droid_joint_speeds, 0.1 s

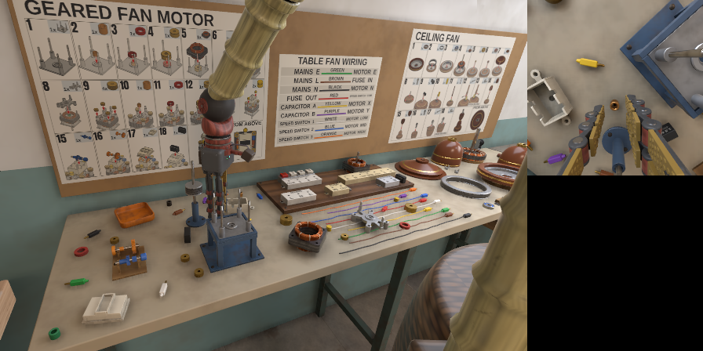R joints -45 41 25 75 0 40 -30, 500 476 56, -1 0 -100, -97 26 0, 30. Torso joints 271. Camera -174 368 459, 91 -1 -41, 1 -100 4

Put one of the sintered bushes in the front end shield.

[-0.01, 0.14, 0.03, -0.08, 0.00, -0.09, 0.01, 0.78, 0.000]
